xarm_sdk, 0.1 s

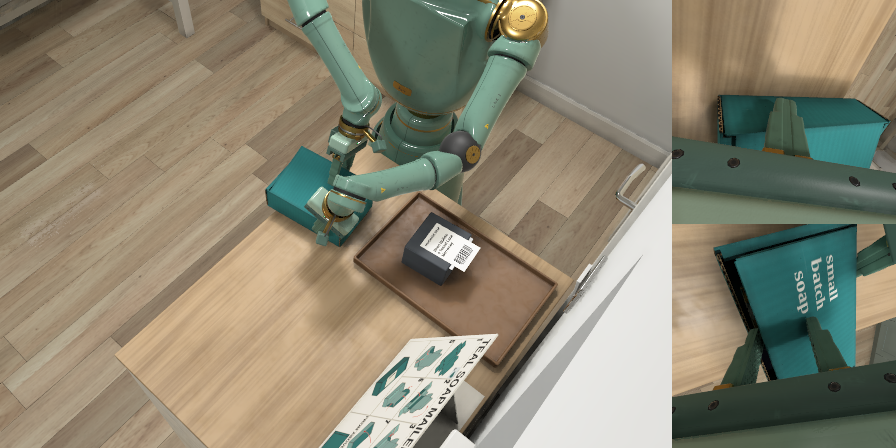R 503 64 894, 40 4 -92, 91 9 40, 47. L 627 105 856, 4 -37 -93, 9 -92 38, 0. Base. Camera 1219 616 2061, -43 -34 -84, -64 77 2
right.set_servo_cartesian([503.5, 64.3, 894.2, 156.6, -0.2, 95.5])
right.set_gripper_position(362)
left.set_servo_cartesian([627.1, 104.7, 855.5, 157.9, -0.3, 5.4])
left.set_gripper_position(0)
base.move(0.0, 0.0, 0.0)

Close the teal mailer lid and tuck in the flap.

right.set_servo_cartesian([501.4, 64.3, 891.4, 156.7, 0.0, 95.3])
right.set_gripper_position(351)
left.set_servo_cartesian([626.8, 104.4, 852.8, 157.9, -0.2, 5.4])
base.move(-0.1, -0.1, 0.0)
